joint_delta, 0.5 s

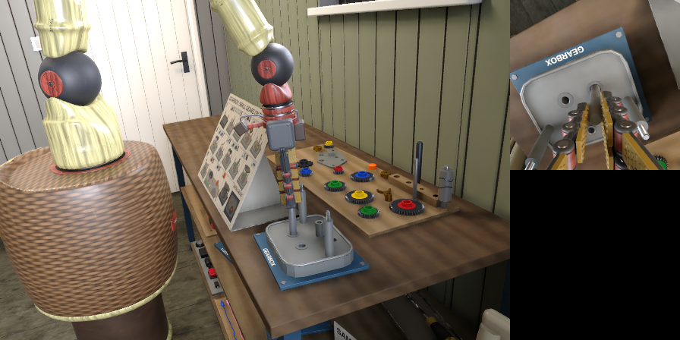R joints 17 8 39 104 1 25 -12, 491 -137 125, 6 -1 -100, 11 99 0, 14. Torso joints 252. Base. Camera 428 -911 494, -1 93 -36, 99 -3 -10

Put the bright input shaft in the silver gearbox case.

R500508504496500491499493 B500500500
